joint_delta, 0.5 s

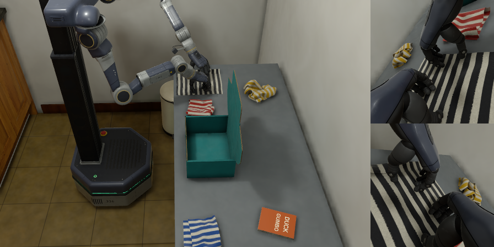R joints 17 22 -39 83 17 -62 -5, 542 -68 816, 3 1 -100, 89 46 3, 42, tips 15 18 124, 21 75 126, 4 75 126, -13 76 122, -28 77 109. L joints 25 80 -123 78 58 -21 38, 544 42 818, 2 -2 -100, -75 66 -3, 42, tips 15 -19 124, 21 -75 125, 4 -76 125, -13 -76 121, -28 -78 109. Torso joints 611. Base. Camera 448 -1612 2044, 1 72 -69, 100 -2 0

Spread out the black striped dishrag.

R499499500497499505500501t500499500i500500500m500499500r500500500l500500500 L498494498493497503499501t500500500i500500500m500500500r500500500l500499500 B500500500
